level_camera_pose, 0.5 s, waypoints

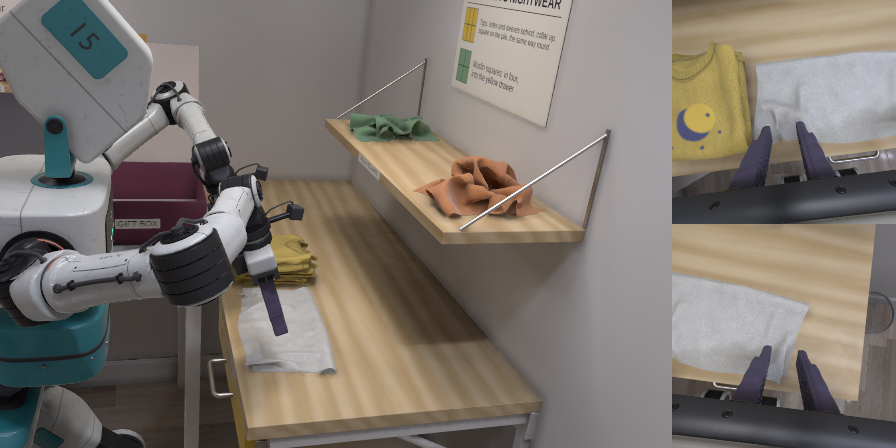R -51 607 1050, 29 95 8, 26 0 -97, 37. L -130 611 1293, 33 94 8, 26 0 -97, 36. Base. Camera 1504, 3 36 93, 100 -9 0
R487652513529595508526500403037 L468653573533594508526500403036 B500500500

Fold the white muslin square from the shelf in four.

R501653513523597506521501402034 L468654563536593509526500403036
